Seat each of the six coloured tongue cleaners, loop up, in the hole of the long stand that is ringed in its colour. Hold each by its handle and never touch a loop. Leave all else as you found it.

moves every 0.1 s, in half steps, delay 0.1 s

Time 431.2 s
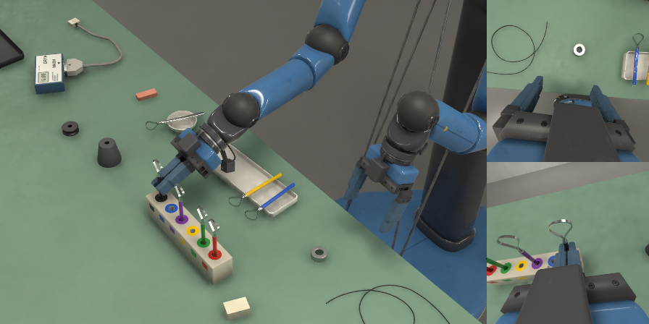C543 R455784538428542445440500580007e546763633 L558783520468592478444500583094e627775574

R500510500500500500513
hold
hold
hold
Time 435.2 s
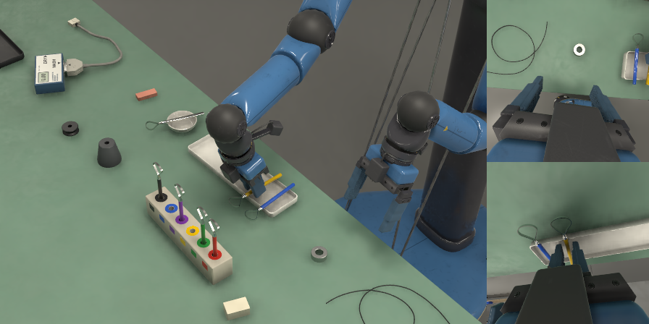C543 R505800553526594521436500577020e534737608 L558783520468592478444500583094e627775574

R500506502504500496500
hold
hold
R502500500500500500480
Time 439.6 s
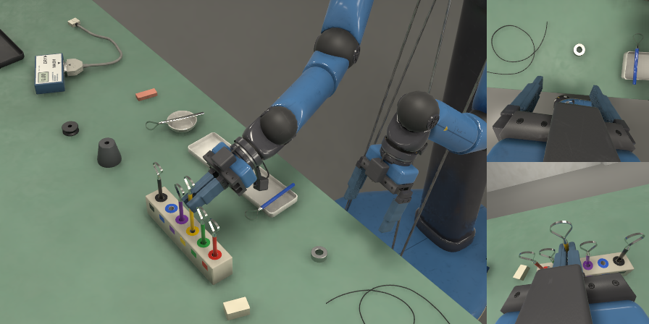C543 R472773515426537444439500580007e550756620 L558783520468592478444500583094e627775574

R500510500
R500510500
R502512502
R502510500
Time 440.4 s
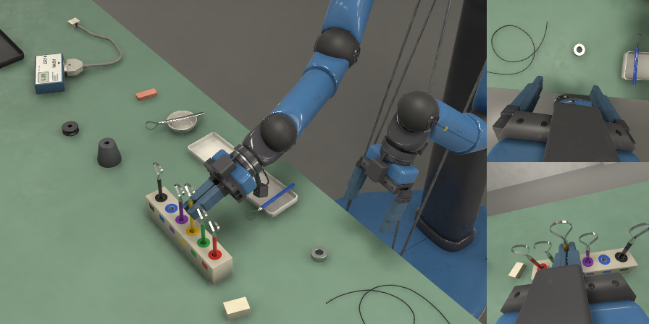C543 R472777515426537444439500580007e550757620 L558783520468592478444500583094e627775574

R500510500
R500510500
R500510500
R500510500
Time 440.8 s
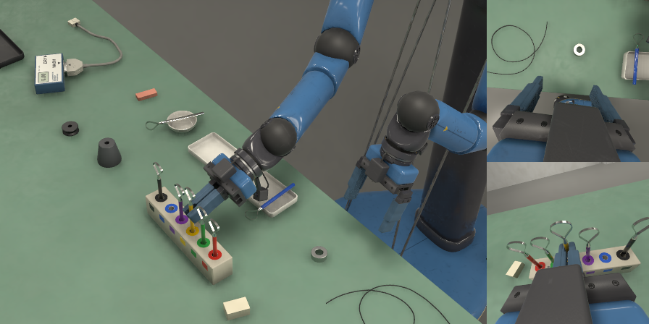C543 R472780515426537444440500580007e550756620 L558783520468592478444500583094e627775574

R500510502
R500510502
R502510500
R502510500
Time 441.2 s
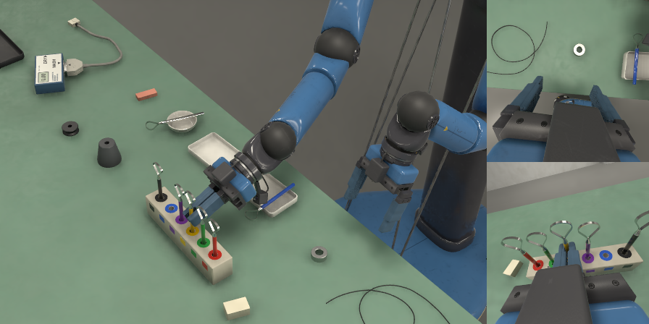C543 R472783515426537444439500580007e550756620 L558783520468592478444500583094e627775574

R500510500
R500510500500500500513
hold
hold
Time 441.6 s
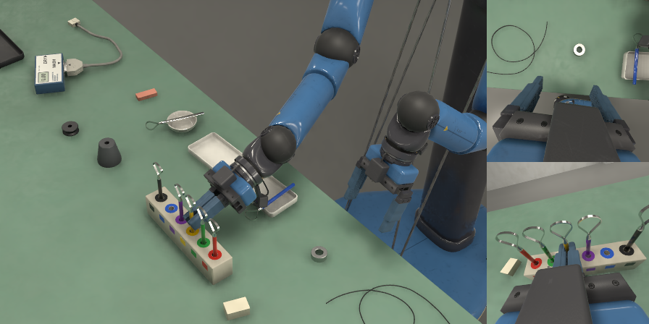C543 R472785515426537444439500580007e550756620 L558783520468592478444500583094e627775574

hold
hold
hold
hold
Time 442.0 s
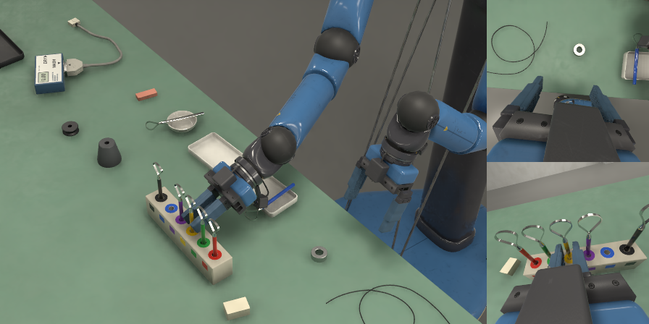C543 R472785515426537444439500580020e550756620 L558783520468592478444500583094e627775574

hold
hold
hold
R510496510506500494500
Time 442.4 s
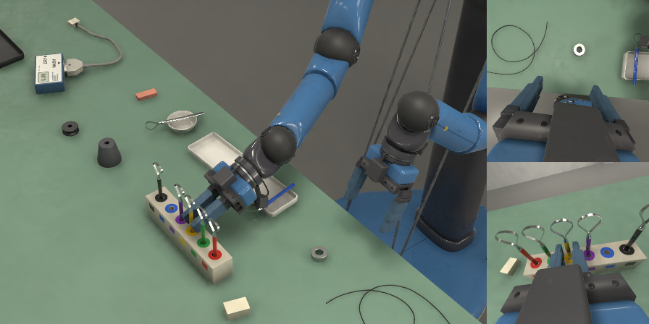C543 R472785515426537444439500580020e550756620 L558783520468592478444500583094e627775574

R525492519514498486500
R541492531519498479500
R551496538521498475500
R555498540523496471500
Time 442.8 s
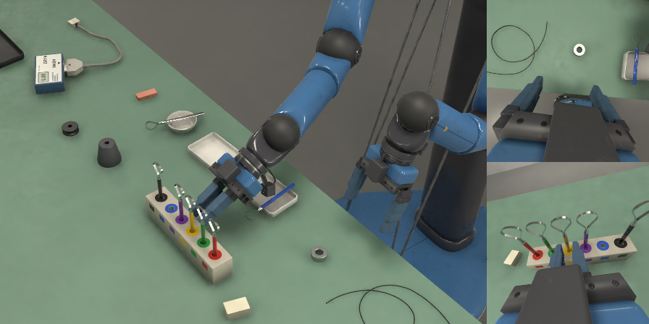C543 R477784519431549447439499579020e552759623 L558783520468592478444500583094e627775574

R555500540525496471500
R551500536525496473500
R545502533525496473500
R545504531525498471500
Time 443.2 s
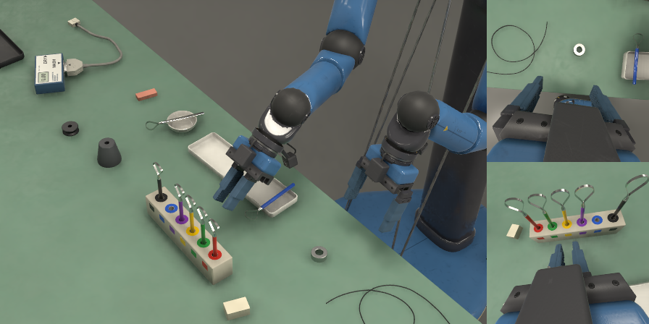C543 R489784528445571456436498577020e554760625 L558783520468592478444500583094e627775574

R545508531525498471500
R545510533525498471500
R545512533523498471500
R543514529523496471500
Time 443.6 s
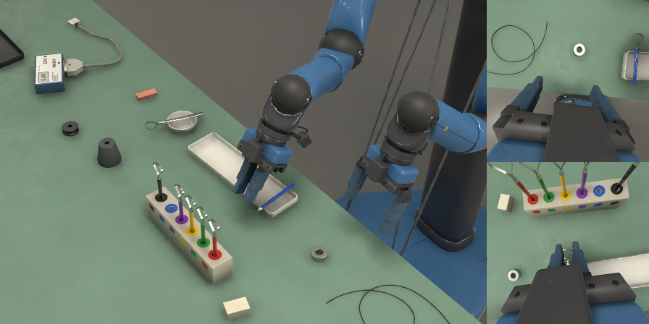C543 R499785535463588470434498575020e553758622 L558783520468592478444500583094e627775574

R539516527525496471500
R535518525525498471500
R529520521525498473500
R523520517525496473500
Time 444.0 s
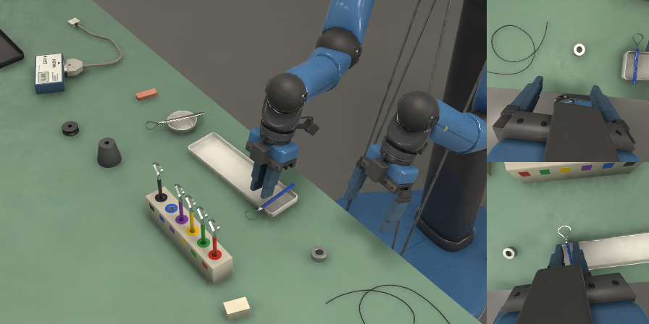C543 R508789541483598486432499573020e550755618 L558783520468592478444500583094e627775574

R516518512523496473500
R508516506521498475500
R504512502517498479500
R502508500510500488500
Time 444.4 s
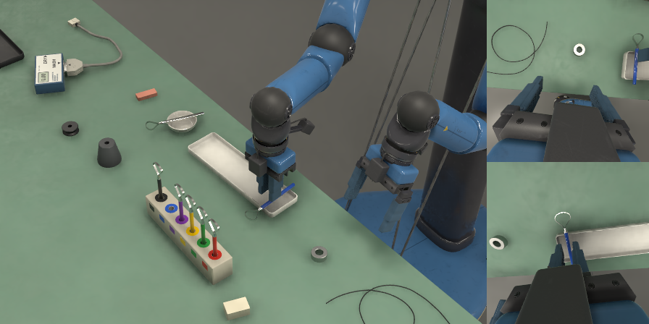C543 R512793543503600504430500571020e545748612 L558783520468592478444500583094e627775574

R500506500504500496500
hold
hold
hold
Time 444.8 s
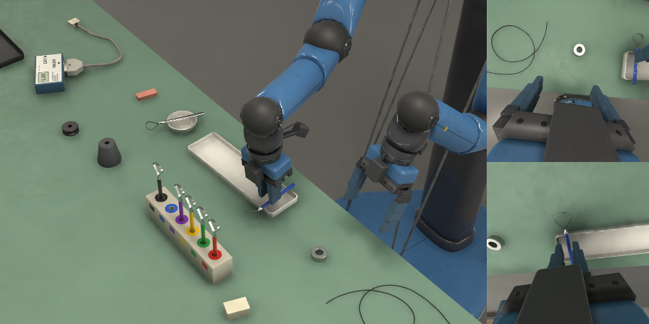C543 R512795543509599509429500571020e543744609 L558783520468592478444500583094e627775574

hold
R500512500506500494500
R500524502514500486500
R500524502516500484500
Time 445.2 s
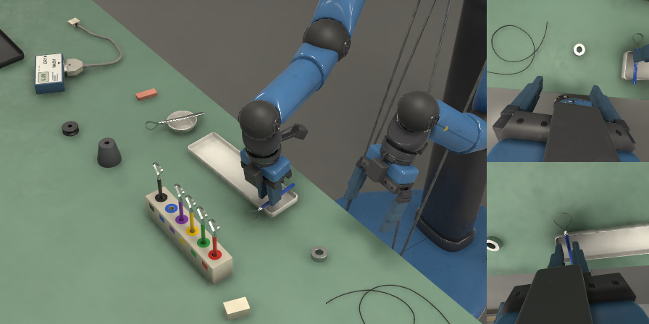C543 R512797544512599512429500571020e542743608 L558783520468592478444500583094e627775574

R500520500516500484500
R500512500510500490500
R502504502504500496500
hold
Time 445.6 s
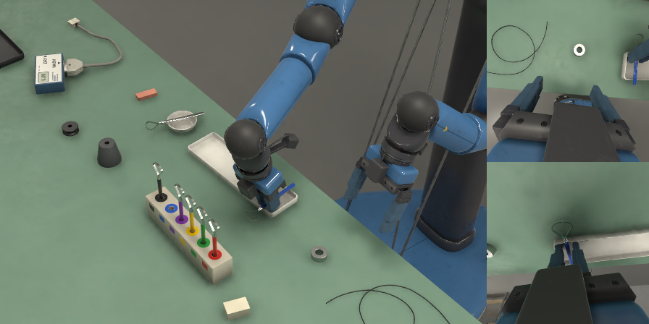C543 R512801544522595521429500571020e537730601 L558783519468592478444500583094e627775574

R500500500
R500500500500500500480
hold
hold
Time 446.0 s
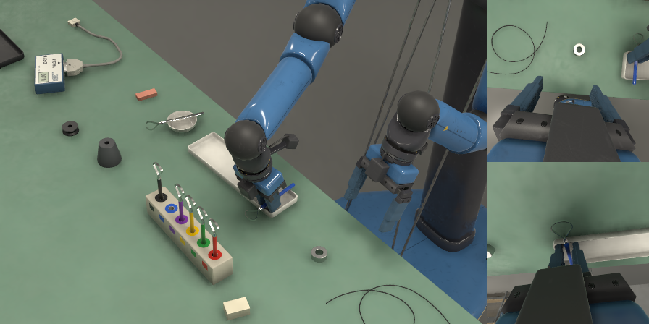C543 R512801544522595521429500571020e537729600 L558783520468592478444500583094e627775574

hold
hold
hold
hold
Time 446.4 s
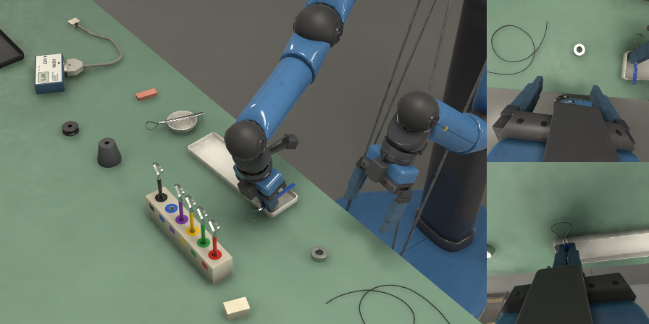C543 R512801544522595521429500571007e537729600 L558783520468592478444500583094e627775574

hold
R498484498494500506500
R498468498488502512500
R494460500485502518500
R486454500481502525500
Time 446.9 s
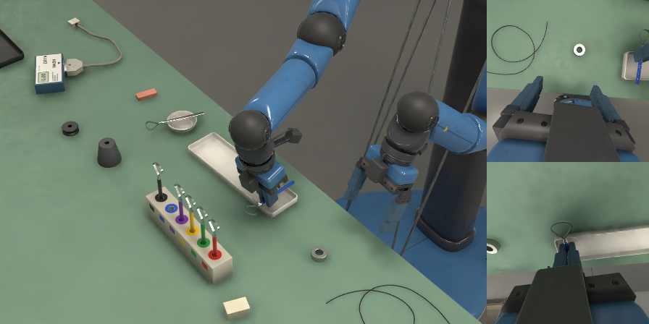C543 R512796543516598515430500571007e539736604 L558783520468592478444500583094e627775574

R476450499477502529500
R468452497475502529500
R458456495475504529500
R452460495477504529500
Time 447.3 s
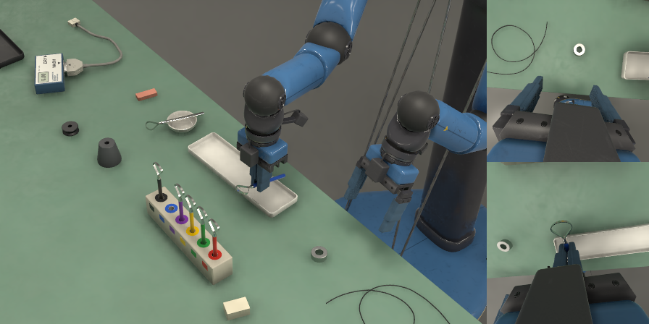C543 R506786543495600497431499573007e544748612 L558783520467592478444500583094e627775574

R446464494477502529500
R442466494475502529500
R440468492475502529500
R438472492475504529500
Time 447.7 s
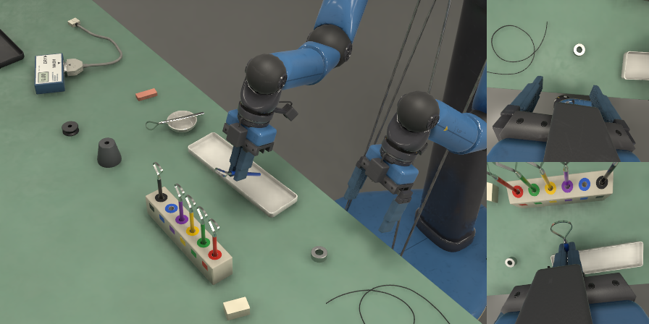C543 R493778541473594479433498574007e545753617 L558783520468592478444500583094e627775574

R438476490475504529500
R438480490475502529500
R440482488475502529500
R444484486475502529500
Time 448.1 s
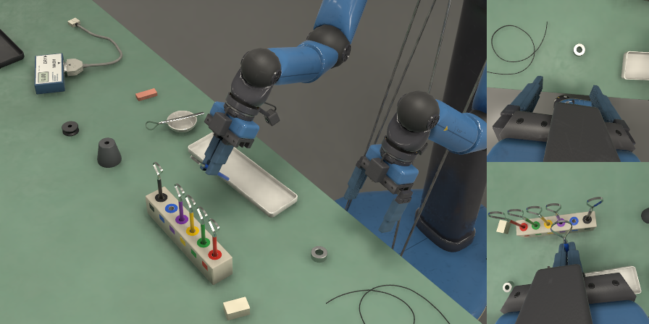C543 R479773539454581463435498576007e545756623 L558783520468592478444500583094e627775574

R445486484475504531500
R451492481475504529500
R459494479475502529500
R465496479475502529500
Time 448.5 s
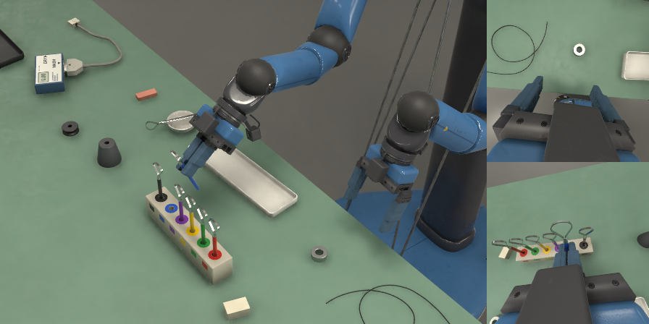C543 R467770535437560451438498578007e546759627 L558783520468592478444500583094e627775574

R471500481475502529500
R478502485477502527500
R484506488481502521500
R492506490488502514500
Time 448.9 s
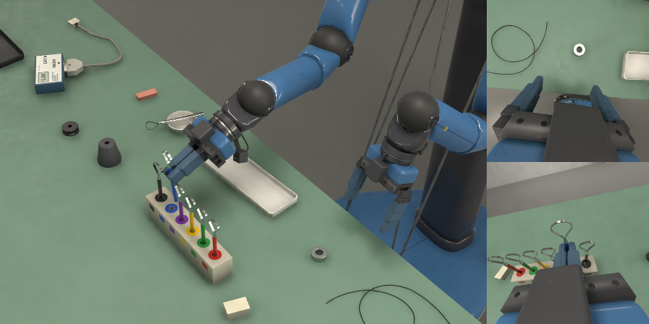C543 R461770531426537443439500579007e548762630 L558783520468592478444500583094e627775574

R496508494494500508500
R500506498
R500504502
hold
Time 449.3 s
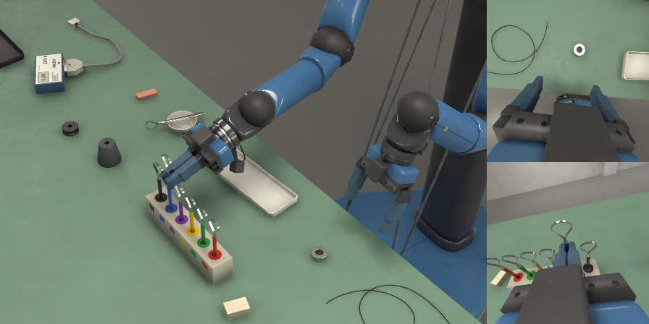C543 R460772530424530442439500579007e549762631 L558783520468592478444500583094e627775574

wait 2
R502502500
R502504500
R502508500
R500510500
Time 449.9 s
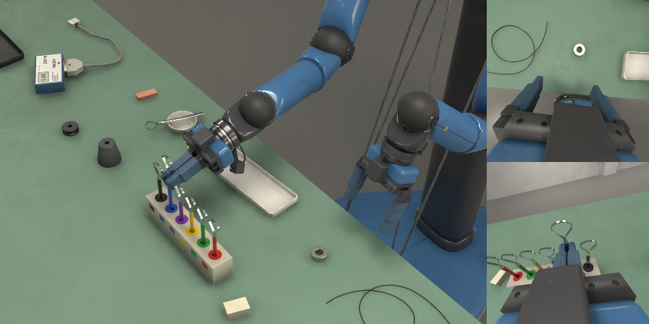C543 R461772530424530442439500579007e549762631 L558783520468592478444500583094e627775574

R500510500
R500510500
R502510500
R502510500
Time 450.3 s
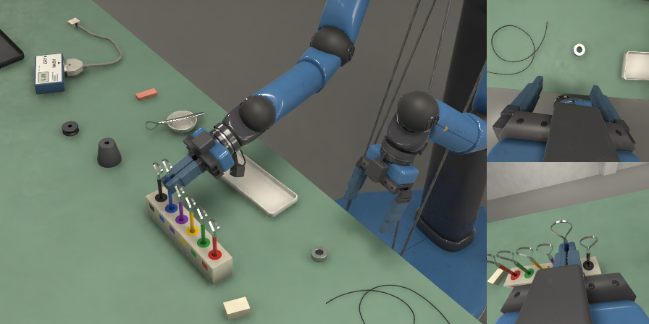C543 R461775530424530442439500579007e549762631 L558783520468592478444500583094e627775574

R500512500
R500512502
R500510502
R500510500
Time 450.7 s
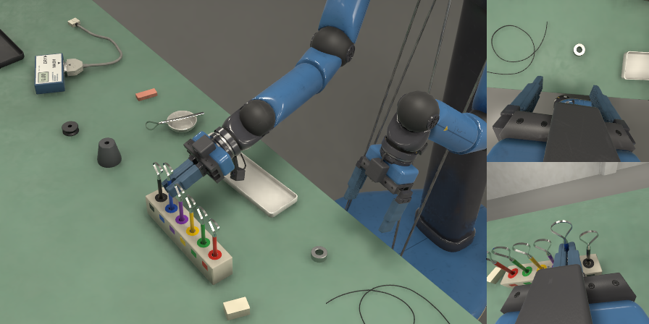C543 R461778530424531442439500579007e549763631 L558783520468592478444500583094e627775574

R500510500
R500510500
R500510500
R500510500
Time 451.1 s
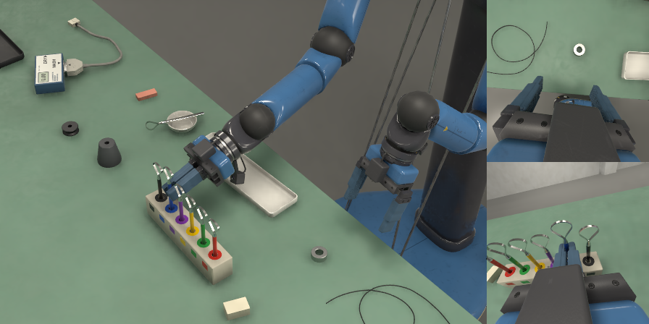C543 R461780530424531442439500579007e549763631 L558783520468592478444500583094e627775574

R500510500
R500510500
R500510500
R502510500
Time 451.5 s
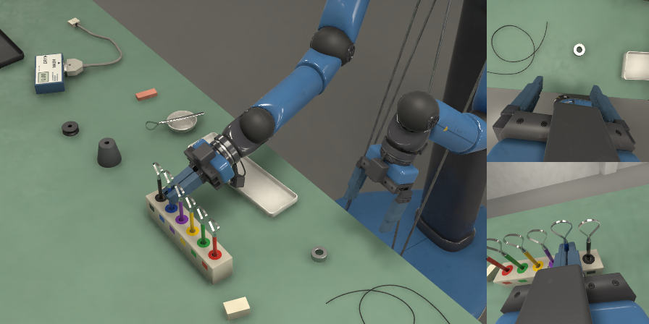C543 R461783530424530442439500579007e549763631 L558783520468592478444500583094e627775574

R502510500500500500513
hold
R500504502
hold
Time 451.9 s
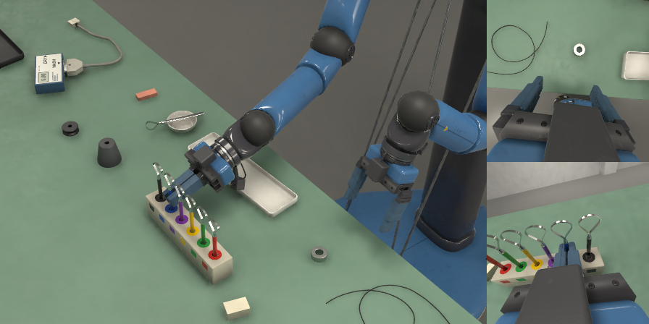C543 R461784530424530442439500579007e549763631 L558783520467592478444500583094e627775574

hold
hold
hold
hold
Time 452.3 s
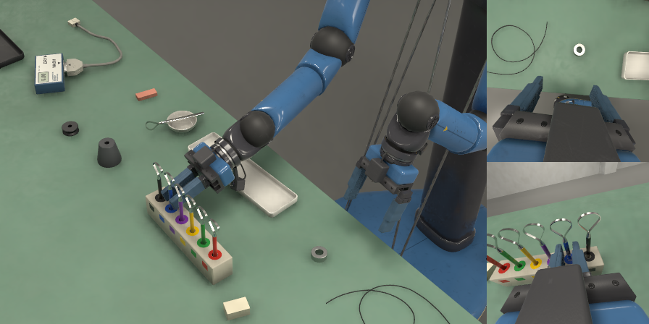C543 R461785530424531442439500579020e549763631 L558783520468592478444500583094e627775574

hold
R500498500
hold
R502498500
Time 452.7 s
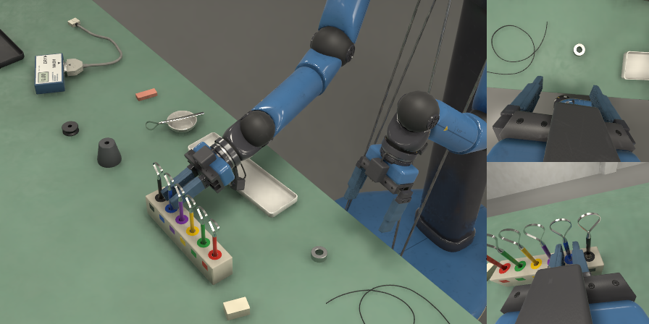C543 R461784530424530442439500579020e549763631 L558783520468592478444500583094e627775574

R508494506
R518488513
R533482525
R543476533500500500540
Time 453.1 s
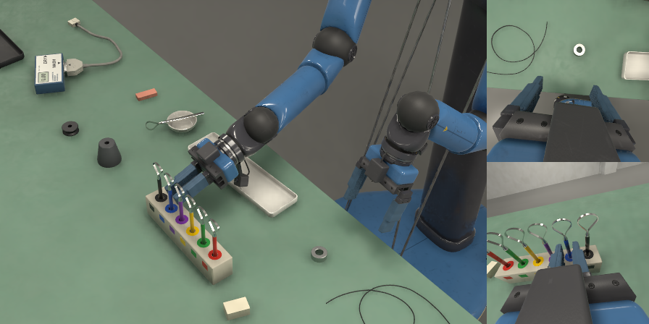C543 R464783532424531442439500579020e550764633 L558783520468592478444500583094e627775574

R547464537500502500540
R549450539500502500540
R545442535500500500540
R535442529500500500540
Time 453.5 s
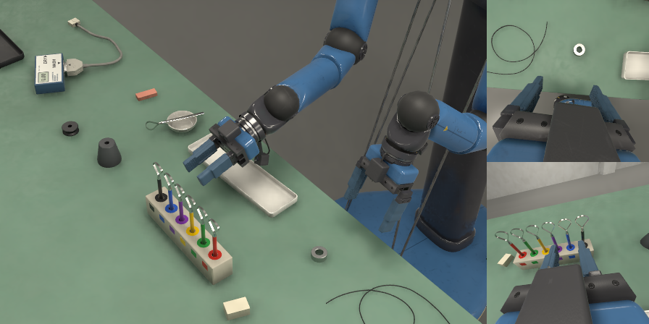C543 R474774541424531442440500580047e558769642 L558783520468592478444500583094e627775574

R523452517500500500540
R510466506
R502482502
hold
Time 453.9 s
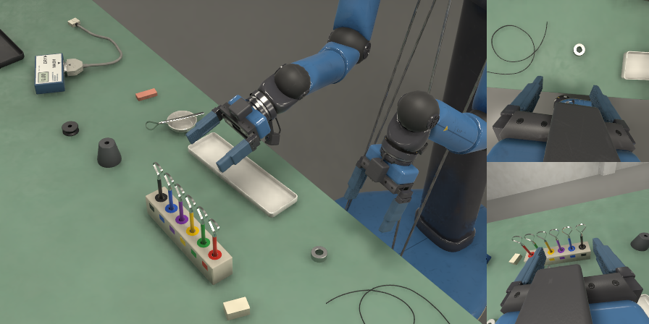C543 R479765544424531442439500580094e560771644 L558783520468592478444500583094e627775574

hold
hold
hold
hold
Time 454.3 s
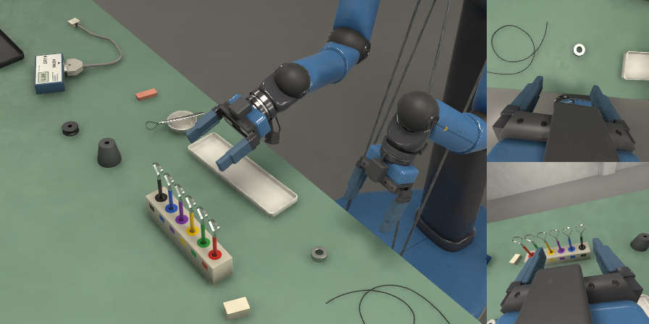C543 R478764544424531442440500580094e560770644 L558783520468592478444500583094e627775574

hold
hold
hold
hold
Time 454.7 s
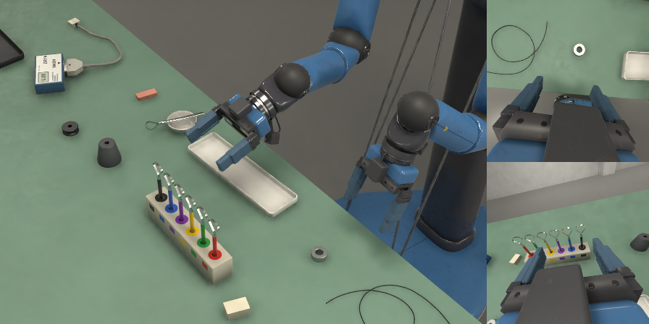C543 R478764544424531442440500580094e560770644 L558783520468592478444500583094e627775574

done
